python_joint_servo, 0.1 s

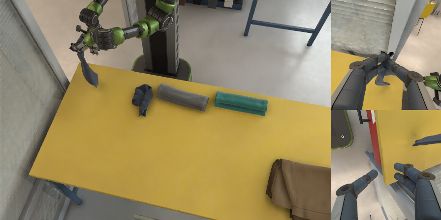R joints 13 -31 120 -3 -103 -13, 290 -262 893, 43 0 -90, 90 0 43, 33, tips 0 -26 145, 12 25 147, -12 25 146. L joints -31 25 92 67 -108 48, 481 -230 1168, 13 -78 -61, -99 -16 0, 0, tips 0 6 145, 12 -7 147, -12 -6 147. Torso joints 769. Base. Camera 1323 444 2328, -45 -14 -88, -24 97 -3
right.servo_j([0.222, -0.538, 2.093, -0.059, -1.806, -0.229])
right.gripper.move(0.033)
right.move_thumb(0.000, -0.026, 0.145)
right.move_index(0.012, 0.025, 0.147)
right.move_middle(-0.012, 0.025, 0.146)
left.servo_j([-0.541, 0.432, 1.604, 1.166, -1.878, 0.836])
left.gripper.move(0.000)
left.move_thumb(0.000, 0.006, 0.145)
left.move_index(0.012, -0.007, 0.147)
left.move_middle(-0.012, -0.006, 0.147)
torso.move(0.769)
base.move(0.000, 0.000, 0.000)

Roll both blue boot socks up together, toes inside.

right.move_index(0.012, 0.025, 0.146)
left.servo_j([-0.538, 0.377, 1.642, 1.157, -1.860, 0.826])
left.move_thumb(0.000, -0.011, 0.137)
left.move_index(0.012, 0.007, 0.141)
left.move_middle(-0.012, 0.007, 0.141)
